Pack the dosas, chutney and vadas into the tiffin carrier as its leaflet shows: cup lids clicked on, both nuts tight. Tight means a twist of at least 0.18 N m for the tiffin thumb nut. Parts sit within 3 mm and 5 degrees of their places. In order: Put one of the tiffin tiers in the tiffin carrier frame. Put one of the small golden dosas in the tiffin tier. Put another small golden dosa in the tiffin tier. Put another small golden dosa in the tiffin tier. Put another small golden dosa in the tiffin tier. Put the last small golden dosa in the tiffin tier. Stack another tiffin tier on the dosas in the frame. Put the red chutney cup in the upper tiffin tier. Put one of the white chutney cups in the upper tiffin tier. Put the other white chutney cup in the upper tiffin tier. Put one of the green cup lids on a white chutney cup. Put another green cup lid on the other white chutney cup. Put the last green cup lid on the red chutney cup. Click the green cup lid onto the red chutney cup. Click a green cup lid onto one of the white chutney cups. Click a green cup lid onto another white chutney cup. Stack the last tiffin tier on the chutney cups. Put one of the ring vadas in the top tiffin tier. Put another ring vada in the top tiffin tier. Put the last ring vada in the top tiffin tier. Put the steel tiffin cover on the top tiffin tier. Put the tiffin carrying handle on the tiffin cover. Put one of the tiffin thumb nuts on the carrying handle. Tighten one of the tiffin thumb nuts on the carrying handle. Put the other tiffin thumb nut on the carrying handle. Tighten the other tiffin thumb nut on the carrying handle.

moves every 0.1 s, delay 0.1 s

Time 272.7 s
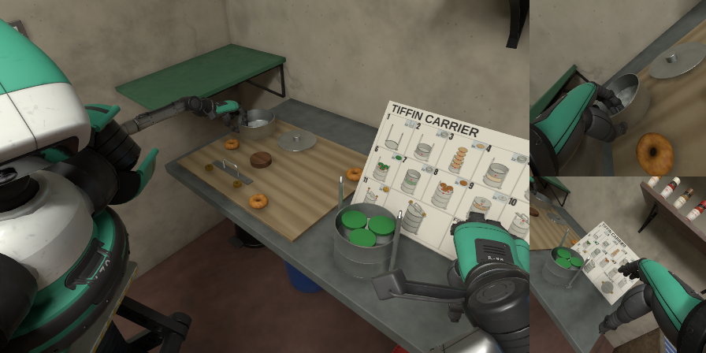C537 R556605331514592536534461586096t515488623i521606624m504606625r487607622l472604602e468600275 L460660544527594521426534442019t515470624i523437625m506436625r490460566l479461560e376615456

Lt500497500i500505500m501504500
Lt500497500i500506500m501504500
Lt500496500i500506500m500505500
Li500506499m500505500
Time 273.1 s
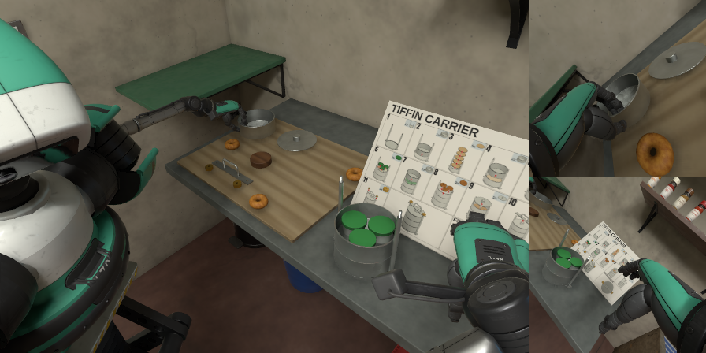C537 R556605331514592536534461586096t515488623i521606624m504606625r487607622l472604602e468600275 L460660544527594521426535442010t515466624i523443626m507441625r490460566l479461560e376615456

Lt500496500i500500499m500505500
Lt500496500m500505500
Lt500495499i499503499m499503499
Lt502480492i498512496m499509494r500500498l500499498
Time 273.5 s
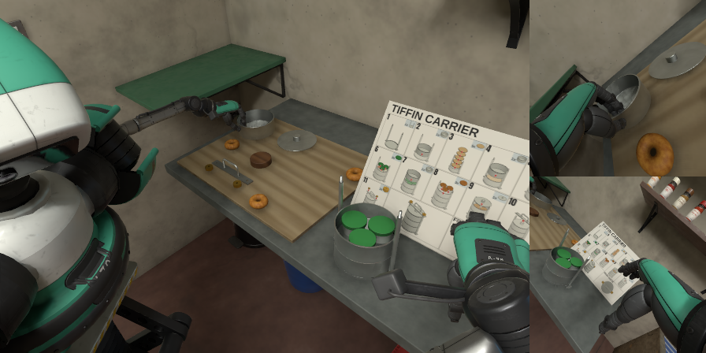C537 R556605331514592536534461586096t515488623i521606624m504606625r487607622l472604602e468600275 L460660544527594521426535442002t515463624i524446625m507446626r490460566l479461560e376615456

Lt504468483i496518493m498516490r500500497l501500497
Lt505464479i495518491m498518488r500500497l501500497
Lt505465480i495519491m497519489r500500497l501500497
L500497500r500500497
